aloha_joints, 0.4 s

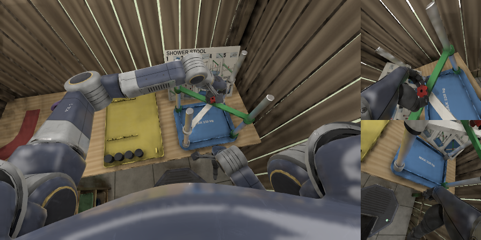R joints -14 -44 -11 133 -20 -81 36, 167 -169 927, -40 2 -92, 88 -26 -39, 96, tips 15 -12 123, 21 106 124, 4 106 125, -13 107 122, -28 104 102. L joints -2 71 -83 82 59 -59 19, 421 -185 1068, 0 1 -100, -41 91 1, 28, tips 17 -25 124, 23 -69 125, 6 -68 125, -9 -40 61, -21 -40 55. Torso joints 726. Base. Head -6 64. Camera 93 -7 1565, 44 -5 -90, -11 -99 0
[-0.030, 1.244, -1.444, 1.434, 1.034, -1.036, 0.324, 0.29, 0.017, -0.025, 0.124, 0.023, -0.069, 0.125, 0.006, -0.068, 0.125, -0.009, -0.040, 0.061, -0.021, -0.040, 0.055, -0.239, -0.771, -0.196, 2.325, -0.352, -1.417, 0.635, 1.00, 0.015, -0.012, 0.123, 0.021, 0.106, 0.124, 0.004, 0.106, 0.125, -0.013, 0.107, 0.122, -0.028, 0.104, 0.102, 0.726, 0.000, 0.000, 0.000, -0.108, 1.116]

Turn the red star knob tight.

[-0.100, 1.242, -1.313, 1.122, 1.584, -1.159, -0.758, 0.13, 0.015, -0.037, 0.121, 0.023, -0.064, 0.124, 0.006, -0.061, 0.122, -0.010, -0.041, 0.057, -0.021, -0.040, 0.053, -0.239, -0.770, -0.195, 2.325, -0.351, -1.417, 0.634, 1.00, 0.015, -0.012, 0.123, 0.021, 0.106, 0.124, 0.004, 0.106, 0.125, -0.013, 0.107, 0.122, -0.028, 0.104, 0.102, 0.725, 0.000, 0.000, 0.000, -0.106, 1.114]
